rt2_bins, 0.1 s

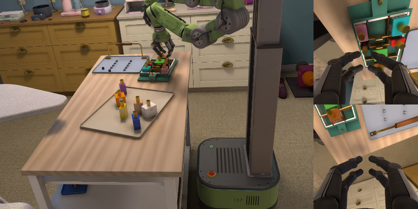R 482 -402 205, 0 0 -100, 94 -34 -1, 14, tips 18 -15 146, 18 15 147, -18 15 146, -18 -15 146. L 381 -115 119, -8 -26 -96, 95 -32 0, 24, tips 18 20 146, 18 -20 146, -18 -14 144, -18 13 144. Base. Camera 136 1559 768, 17 -85 -49, -99 -14 -9

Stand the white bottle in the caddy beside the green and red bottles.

0 128 128 128 128 128 128 227 128 128 128 128 128 128 128 128 128 128 128 128 137 144 129 128 129 131 193 128 128 128 128 128 128 128 127 129 128 128 128 128 128 128
